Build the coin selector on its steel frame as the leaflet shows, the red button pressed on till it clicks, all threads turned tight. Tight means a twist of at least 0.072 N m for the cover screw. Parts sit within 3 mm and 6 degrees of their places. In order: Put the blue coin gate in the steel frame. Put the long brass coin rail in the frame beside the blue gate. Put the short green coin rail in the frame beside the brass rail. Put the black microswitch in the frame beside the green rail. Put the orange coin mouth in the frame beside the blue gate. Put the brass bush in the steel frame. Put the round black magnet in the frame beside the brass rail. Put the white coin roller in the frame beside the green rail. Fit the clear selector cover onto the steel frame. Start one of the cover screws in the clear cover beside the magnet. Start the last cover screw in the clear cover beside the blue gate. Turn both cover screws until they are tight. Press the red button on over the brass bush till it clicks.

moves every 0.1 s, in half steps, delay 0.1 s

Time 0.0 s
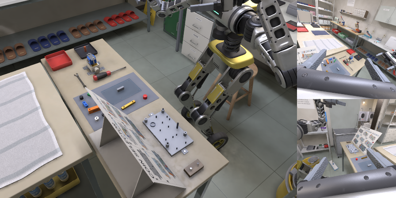C547 R503620529527520406409474469110e525664610 L538581445404520518519499598110e623623396

hold
R501504496506500497500 L493504495502498498500
R504510491513502493500 L486512489503498493500
R507516484521504492500 L476522480504496491500
R511518482528506488500 L467528476506496487500
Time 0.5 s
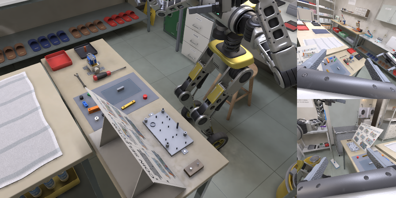C547 R504622527526527407407481468110e524661611 L535584442404524517517497599110e621623396

R511522482532510488500 L465532474508494486500
R505526485532512488500 L464534472505494485500
R504526489530514488500 L466536474505494485500
R503524493530516488500 L466538474505494485500
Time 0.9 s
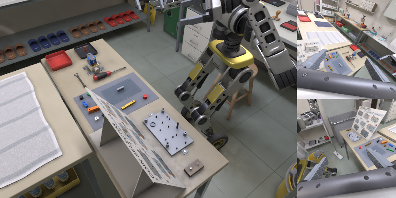C547 R506627523522546414404497473110e521654613 L528591437407534515512490599110e617625396

R503524495529518490500 L469540475505492485500
R500526498529520490500 L471540475503492485500
R496526501527522491500 L473542477503494485500
R494524503525522493500 L473544477503494485500
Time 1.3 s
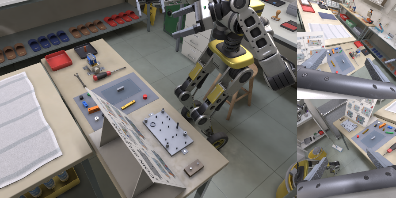C547 R506632523515560422401507486110e519649613 L522599432410542511506487599110e614626396

R495524505525524493500 L473544477501494485500
R491522508523526494500 L475544476501492485500
R490522512521526494500 L477546478501492485500
R490520514521528494500 L477546478501494485500
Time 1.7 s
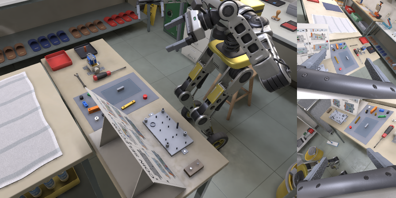C547 R504637524505573432401513507110e517645613 L516608427415552508500485599110e611628397

R489520516522530496500 L480548479501494485500
R487520517520530496500 L482548479501494484500
R487518519516530497500 L484550479501492484500
R486516521516532499500 L484550479499492486500
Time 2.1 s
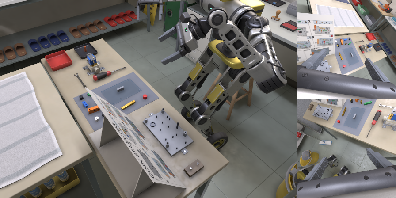C547 R501641528493583445407514533110e516641614 L511620421422563504492484598110e607630397

R484514523514532499500 L486550478499494486500
R484514523514532499500 L488550478499494484500
R484514525512534500500 L490550480497494484500
R485512527510534500500 L492552479497494484500
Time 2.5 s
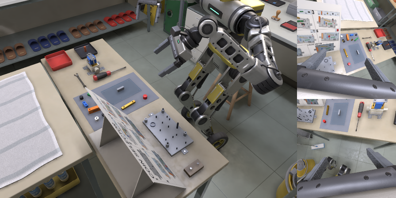C547 R498644533482588456416510554110e516639615 L509630417429570501487486598110e605631398

R483510528509534502500 L494552479497492484500
R483508528509534502500 L494552479497492484500
R484508532507534503500e509478517 L496552478497494484500
R486508531505536503500e510478519 L498552478497494484500
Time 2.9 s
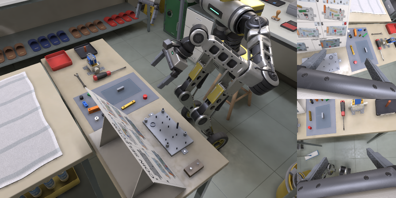C547 R495646539471590467433505574110e517637616 L507641413438578495480490598110e603633399

R486506531505536505500e507486515 L500552478497494484500
R486506531503534506500 L500554478495494483500
R486504531503532504500 L502548479495494485500
R487502529501530504500 L505542483495494487500
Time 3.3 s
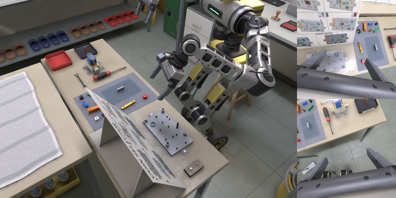C547 R492648546461589479455501589110e519634620 L507653408448585491475496597110e601635399

R490500522501524504500e506486511 L505534485496496489500
R495502517501516504500e509484513 L504524487497496493500
R498500511500508502500e505492507 L501512494499498496500
R499500504500504500500e503496506 L500504498
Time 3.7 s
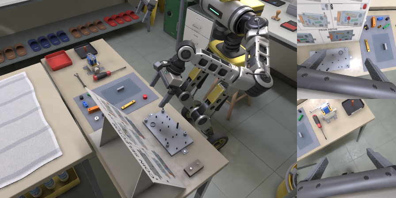C547 R490648550455588486469500595110e521631623 L508659405455588487472500596110e599637400

L500502500
hold
hold
B502500503
B506500513
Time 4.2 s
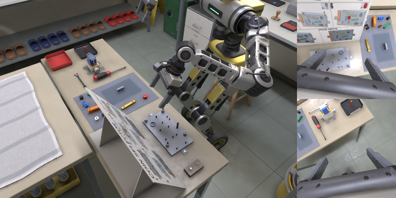C547 R490648550455588486470500595110e521631623 L508659405455588487472500596110e599636400

B511500525
R499502496 L502502498 B517501538
L502500498 B523501549
L501502496500498500500 B527501558
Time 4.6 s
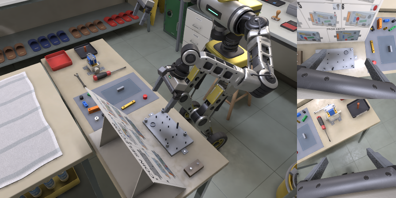C547 R483648537457588482462500592110e504631609 L515659394456588483464500593110e607636397

R500500498 B530502566
B533502572
B535502576
R498500498 L500500500 B536502577
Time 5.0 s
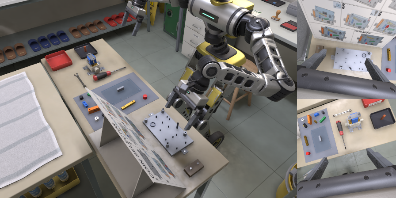C547 R473648510461588475446500584110e484631588 L529659374460588475447500585110e618636393

B535503576
B533503573
B531502568
B528502562
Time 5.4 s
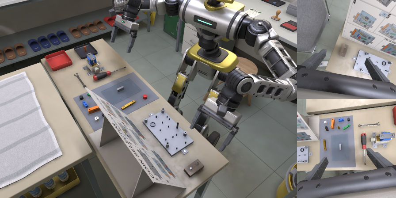C547 R467648472467589467429500570110e460631550 L552659353467588467429500571110e635636392

R500500502 B524501553
L500500500 B519501542
B514500530
B509500518
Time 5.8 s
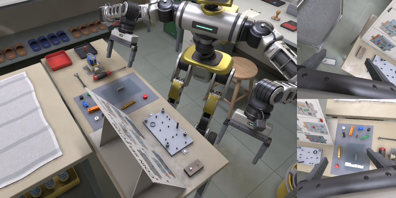C547 R469648443474589462418500557110e447631517 L573659340473588462418500558110e649636393

R498500502 L498500500
R499500504 L496498501
hold
hold
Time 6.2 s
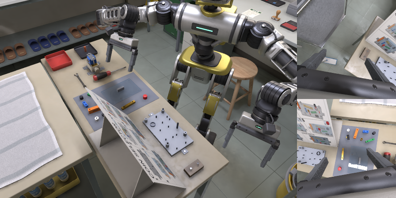C547 R469648440474588461416500555110e447631515 L575659339473588461417500556110e649636393

L500502500
L500500500500502500500
L500500500
hold
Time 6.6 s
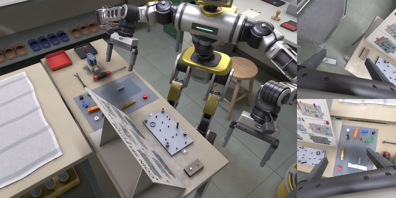C547 R469648440474588461416500555110e447631515 L575659339473588461417500556110e649636393

hold
R481510496502504500500
R458522492504506497460
R432536486505510495460
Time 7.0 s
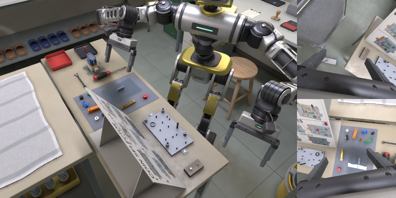C547 R466650439474589462417500556110e447631516 L575659339473588461418500557110e649636393

R413546484507514495460
R407554481507516495475
R407560481507516495500
R409564481507516495500
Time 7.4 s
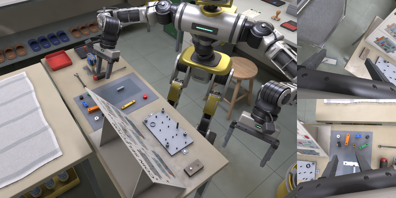C547 R445661435475592471425500566049e447634518 L575659339473588461418500557110e649636393

R413568482507516495500
R421574482507516495500
R430582485507516493500
R447588490505516493500
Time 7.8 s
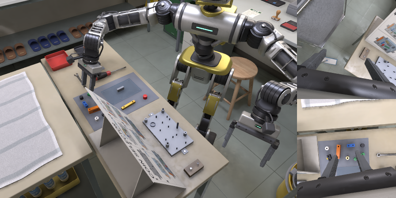C547 R430675432477595478432500573049e448637515 L575659339473588461418500557110e649636393

R464584493505514495500
R483564497504508497500
R495542497500504500500
R502520500
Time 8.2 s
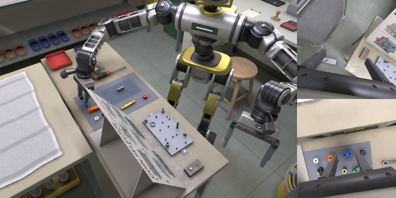C547 R423692431478596483438500579049e449643511 L575659339473588461418500557110e649636393

R502506500
hold
hold
R500510500
R502520502
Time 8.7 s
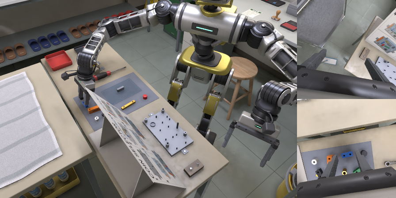C547 R423693431478596483439500579049e449644511 L575659339473588461418500557110e649636393

R502526502
R500526500500498500500
R500524500
R500518500
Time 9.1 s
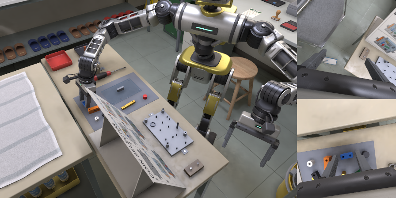C547 R423698431478596483438500578049e450645511 L575659339473588461418500557110e649636393

R500508500
R500504500
hold
R500502500500500500460
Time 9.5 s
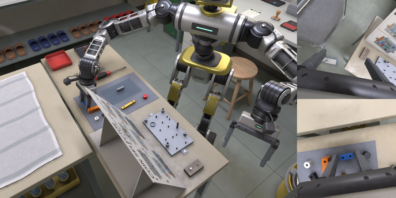C547 R423700431478596483438500578049e450646511 L575659339473588461418500557110e649636393

R500500500500500500460
R500500500500500500460
hold
hold
R500500500500500500490
